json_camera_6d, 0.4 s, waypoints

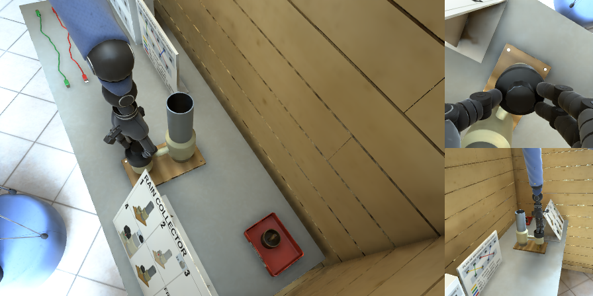R -265 -4 865, -11 49 87, -81 -55 21, 47, tips 0 -35 176, 15 34 178, -15 34 178. Base. Camera 971, 12 -49 -87
{"arm": {"position": [-0.265, -0.004, 0.865], "rotation": [-0.580, 0.675, -0.456, -0.807, -0.553, 0.207], "gripper": 0.047, "thumb": [0.000, -0.035, 0.176], "index": [0.015, 0.034, 0.178], "middle": [-0.015, 0.034, 0.178]}, "base": [0.000, 0.000, 0.000]}

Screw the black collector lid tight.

{"arm": {"position": [-0.264, -0.006, 0.866], "rotation": [0.183, 0.867, -0.463, -0.976, 0.106, -0.188], "gripper": 0.047, "thumb": [0.000, -0.035, 0.176], "index": [0.015, 0.034, 0.178], "middle": [-0.015, 0.035, 0.178]}, "base": [0.000, 0.000, 0.000]}
